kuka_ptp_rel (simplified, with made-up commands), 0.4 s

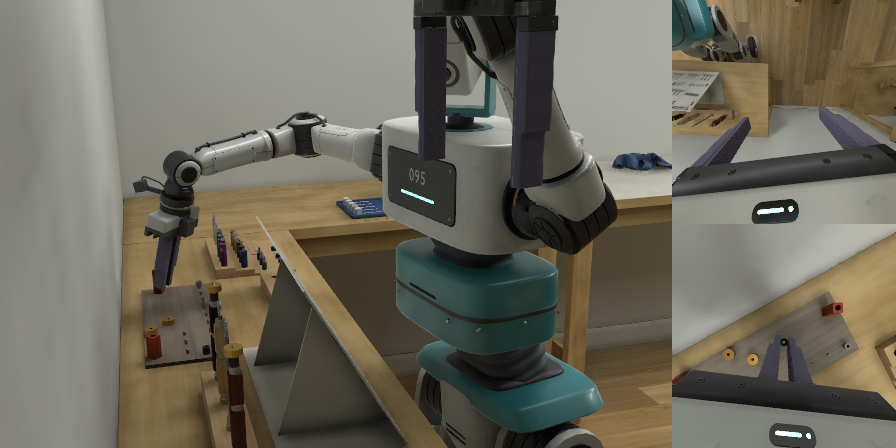R joints 101 85 -108 95 77 -75 -119, 441 -569 79, 18 -20 -96, -74 -67 0, 13. L joints 150 4 112 46 29 115 128, 383 485 508, 0 0 -100, 0 100 0, 128. Torso joints 388. Base. Camera 770 1033 635, -41 -87 -27, -90 43 -2

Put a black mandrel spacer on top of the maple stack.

R: PTP_REL {A1 1.81, A2 -2.13, A3 4.97, A4 12.65, A5 0.32, A6 -7.95, A7 6.95}
R: GRIP(0.1)
L: PTP_REL {A1 0.05, A2 -0.03, A3 -0.02, A4 0.09, A5 -0.02, A6 -0.03, A7 -0.05}
